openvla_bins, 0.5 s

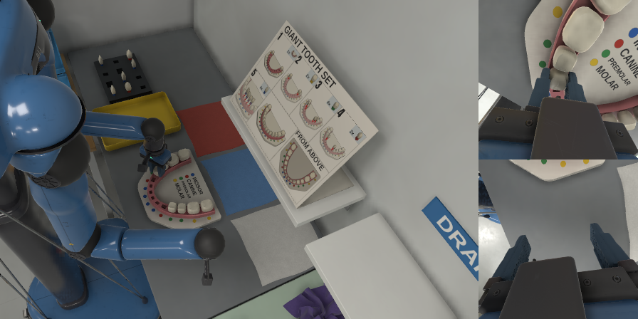R -119 259 1173, -22 25 94, 94 -21 27, 94. L -289 38 1407, -10 58 81, 86 46 -22, 26. Base. Camera 1252, 10 -57 -81

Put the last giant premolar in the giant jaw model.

128 128 128 128 128 128 255 128 130 131 128 128 128 110 128 128 128
